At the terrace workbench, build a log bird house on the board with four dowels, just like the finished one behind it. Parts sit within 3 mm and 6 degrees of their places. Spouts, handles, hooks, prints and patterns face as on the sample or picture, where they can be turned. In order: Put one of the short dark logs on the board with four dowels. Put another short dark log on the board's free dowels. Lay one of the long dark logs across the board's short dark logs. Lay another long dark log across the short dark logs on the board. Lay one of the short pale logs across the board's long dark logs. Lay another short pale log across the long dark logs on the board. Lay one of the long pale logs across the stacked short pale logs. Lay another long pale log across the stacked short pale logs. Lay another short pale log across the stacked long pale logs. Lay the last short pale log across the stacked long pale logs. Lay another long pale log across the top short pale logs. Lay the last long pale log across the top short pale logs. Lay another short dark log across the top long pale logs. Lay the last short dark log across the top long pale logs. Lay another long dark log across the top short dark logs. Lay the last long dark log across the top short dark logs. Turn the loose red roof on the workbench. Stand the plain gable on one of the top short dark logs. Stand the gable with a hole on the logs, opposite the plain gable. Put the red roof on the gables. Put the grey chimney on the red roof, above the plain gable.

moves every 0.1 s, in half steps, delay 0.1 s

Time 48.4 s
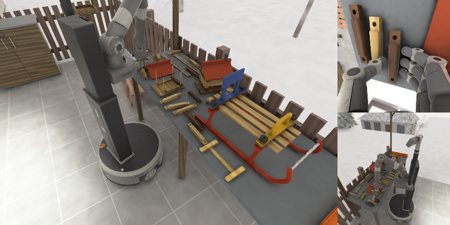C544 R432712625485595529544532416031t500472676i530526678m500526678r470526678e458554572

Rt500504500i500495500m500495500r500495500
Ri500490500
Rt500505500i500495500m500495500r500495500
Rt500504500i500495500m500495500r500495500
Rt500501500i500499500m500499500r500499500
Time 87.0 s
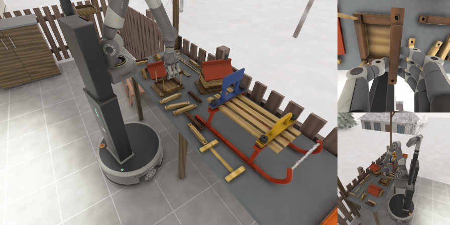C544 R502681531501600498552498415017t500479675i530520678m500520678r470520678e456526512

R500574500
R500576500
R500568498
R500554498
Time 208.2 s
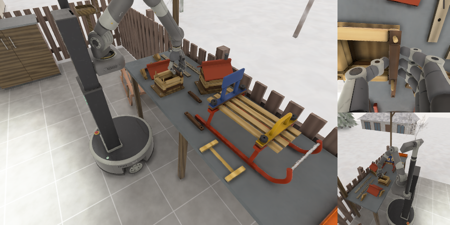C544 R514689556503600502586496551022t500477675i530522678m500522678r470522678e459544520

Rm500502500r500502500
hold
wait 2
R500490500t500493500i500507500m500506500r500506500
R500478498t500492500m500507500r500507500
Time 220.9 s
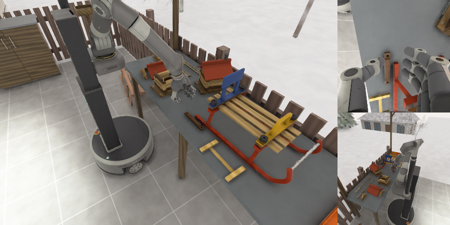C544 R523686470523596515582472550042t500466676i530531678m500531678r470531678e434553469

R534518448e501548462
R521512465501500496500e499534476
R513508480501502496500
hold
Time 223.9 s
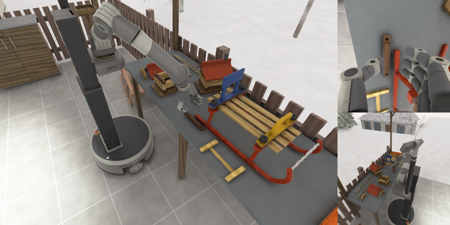C544 R532691457528595517580468550042t500466676i530531678m500531678r470531678e436565460

R510498483
R516500474
R521500469
R518500472
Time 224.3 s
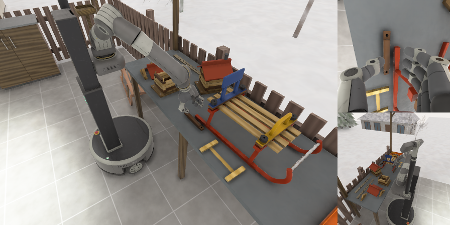C544 R534691454528595517580467550042t500466676i530531678m500531678r470531678e437567459

R511500481
hold
R500498498
hold
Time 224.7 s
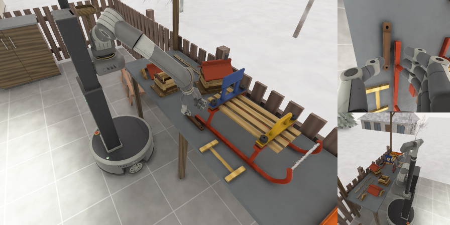C544 R536691449528595517580467550042t500466676i530531678m500531678r470531678e438570458

R500500500
R500502500t500504500i500495500m500496500r500496500
R500510500t500505500r500495500
R500524500t500503500i500498500m500499500r500499500
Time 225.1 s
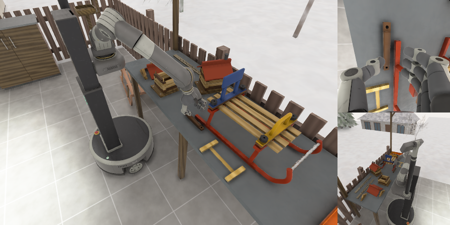C544 R536691449528595517580467550039t500467676i530529678m500530678r470530678e438570458

R500548500t500511497i500495499m500495499r500495499
R500568500t500504499i500497499m500498500r500498500
R500570500500502500500t500510497i500494498m500494499r500494499
R500564500t500497502i500501501m500500501r500501501
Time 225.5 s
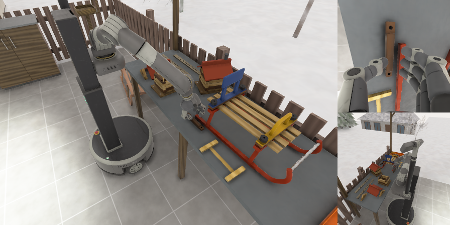C544 R536703449527595517580468550028t500475674i530525677m500526677r470526678e441576456

R500546500500500500500t500496502i500502501
R500528500
R500512500r500501500
Rm500501500
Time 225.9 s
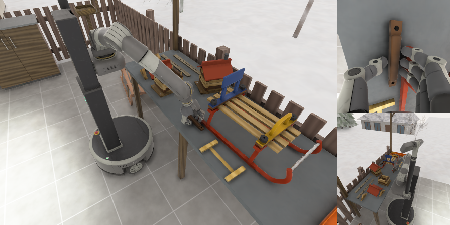C544 R537712449527595517581468549030t500473676i530526678m500526678r470526678e444583455

Rt500498500
hold
Rt500503500i500496500m500495500r500495500
Ri500495500
Rt500504501i500495500m500494500r500495500
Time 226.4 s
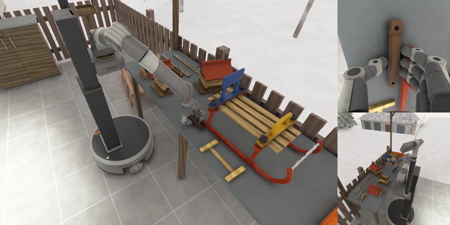C544 R537712449527595517581468549028t500474675i530525678m500525678r470525678e444583455

Rt500504501i500495500m500494500r500495500
Rt500499501i500495500m500498500r500495500
Rt500509497i500495498m500495498r500495498
Rt500519492i500491496m500490496r500491496
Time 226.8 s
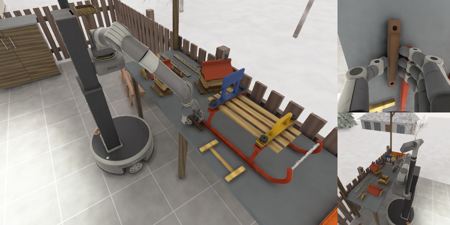C544 R537712449527595517581468549022t500476676i530520679m500521679r470521679e444583455

Rt500527488i500488495m500487495r500488495
hold
R500500500t500527488i500487496m500486496r500487496
Rt500526488m500486495
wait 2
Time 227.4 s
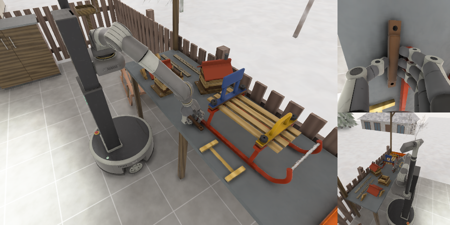C544 R537712449527595517581468549018t500478675i530519678m500519678r470519678e444583455

R500490500
R498476502
R495456505500498500500
R488442510500494500500e475462503
R476444527500486500500
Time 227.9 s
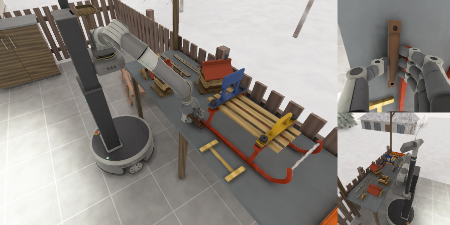C544 R536707450527595517580468550018t500478675i530519678m500519678r470519678e442579456

R462452543500480500500
R451458558500472502500
R444460569500466502500
R443460577500464502500
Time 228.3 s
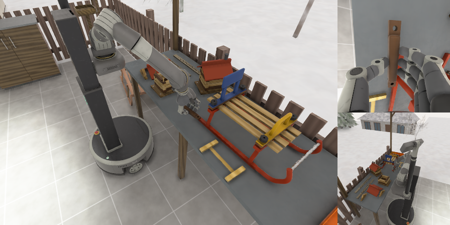C544 R528696459524595520572468561018t500478675i530519678m500519678r470519678e435569457

R442460579500464502500
R446460581500464502500
R450460582500464502500
R452460584500462502500e485456532
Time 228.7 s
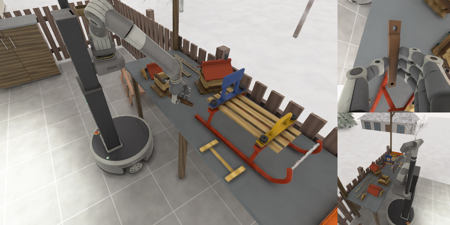C544 R516687476518595525553469579018t500478675i530519678m500519678r470519678e427558461

R455460587500462502500e494448546
R459460589500462502500e499450550
R461460589502464502500e494458544
R463460590502464502500e493466537
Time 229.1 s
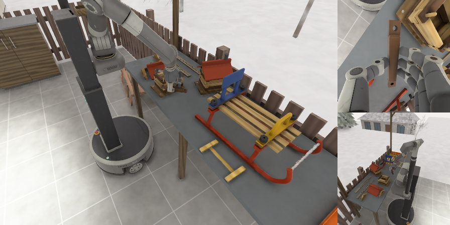C544 R505678495510596527529471591018t500478675i530519678m500519678r470519678e425546471

R467462592500462502500e495472534
R472470595500462502500
R474482595500464500500
R476492596500464500500
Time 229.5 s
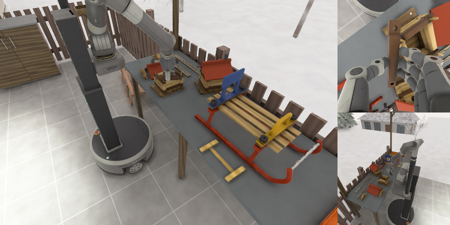C544 R498670515501596528503472596018t500478675i530519678m500519678r470519678e424539479

R478498596500464500500
R484498597500462500500
R486500597500464500500
R489500589500468500500
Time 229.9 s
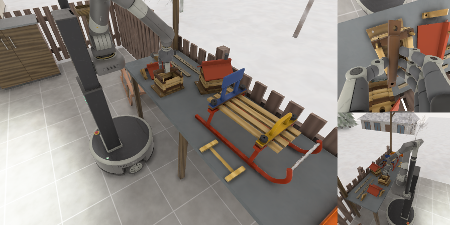C544 R493669536493596527476473593018t500478675i530519678m500519678r470519678e430538485

R491500578500472500500
R495500564500478500500
R497500550500484500500
R497500534500488500500
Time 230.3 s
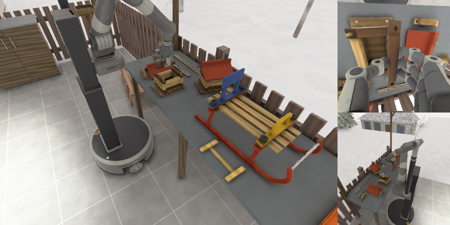C544 R491669553488596524456473586018t500478675i530519678m500519678r470519678e439539491

R499500518500492500500
R501500506
R500500502
hold
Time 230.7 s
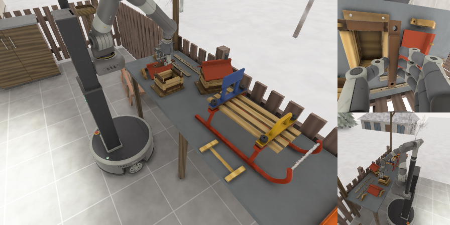C544 R491670558486596523451474583018t500478675i530519678m500519678r470519678e442540493

hold
R500506500500500498500
R500514500498500498500
R500524500496500497500
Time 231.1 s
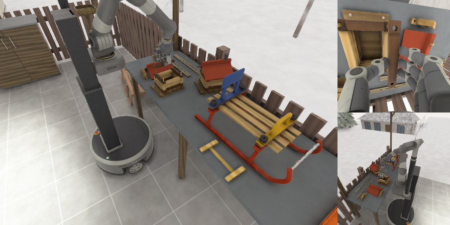C544 R490671559487597523451474583018t500478675i530519678m500519678r470519678e442540493

R498534502496500497500
R498534502
R500530500
R500532500
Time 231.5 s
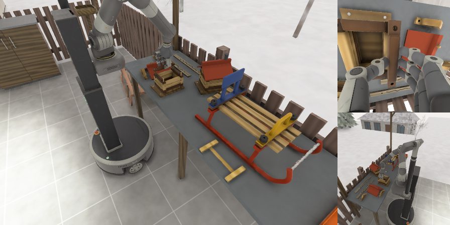C544 R490677559488597521450476583018t500478675i530519678m500519678r470519678e446542495

R498534502
R497528504
R497518504t500527487m500487496
hold
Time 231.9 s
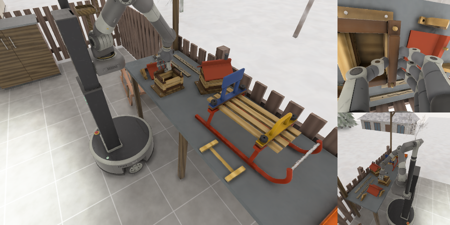C544 R490684559488597521450476583018t500477675i530519678m500519678r470519678e451545495

hold
Rt500522490i500490497m500490497r500490497
Rt500509497i500496499m500496499r500496499
Rt500499500i500501500m500501500r500501500
R498502502t500498500i500502500m500502500r500502500
